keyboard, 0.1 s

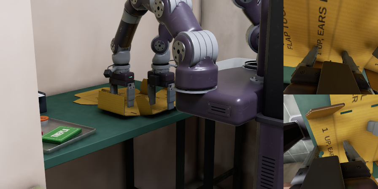R 67 412 1420, 1 100 1, -72 0 70, 81. L -83 428 1509, 0 100 0, 73 0 -69, 81. Base. Camera 443, 0 26 97, 100 1 0

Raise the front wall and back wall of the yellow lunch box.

R> a2 r5 w1 x2
